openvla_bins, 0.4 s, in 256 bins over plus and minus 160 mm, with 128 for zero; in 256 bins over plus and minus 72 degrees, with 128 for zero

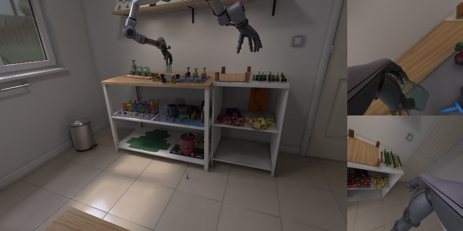R 414 -373 1067, 5 93 37, 89 -22 41, 96, tips 15 -12 123, 26 105 124, 5 106 125, -16 106 122, -40 102 103. L -46 -513 1844, 2 95 32, -48 29 -83, 43, tips 15 -14 124, 23 -72 125, 5 -73 125, -12 -43 56, -28 -39 52. Base. Camera 1206, -6 -93 -37

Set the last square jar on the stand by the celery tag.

128 128 128 128 128 128 255 128 128 128 128 128 128 128 128 128 128 128 128 128 128 128 46 112 157 120 84 112 77 128 128 128 128 128 128 128 128 128 128 128 128 128 127 127 128 128 128
